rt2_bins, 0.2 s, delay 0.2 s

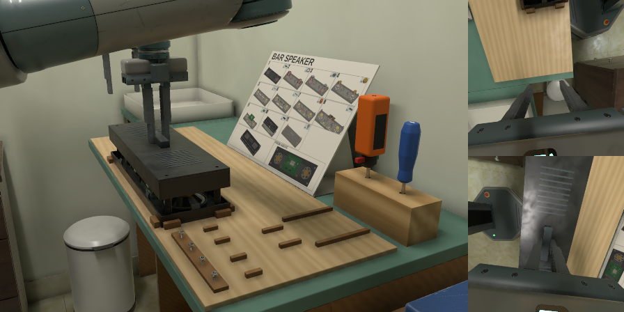R 481 -29 915, 0 0 -100, 99 -14 0, 20. L 575 412 952, 0 -1 -100, -99 14 0, 70. Base. Camera 97 -878 1167, 54 78 -31, 82 -57 -1

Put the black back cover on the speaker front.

0 127 128 119 128 128 128 235 128 128 128 128 128 128 115 128 128 128
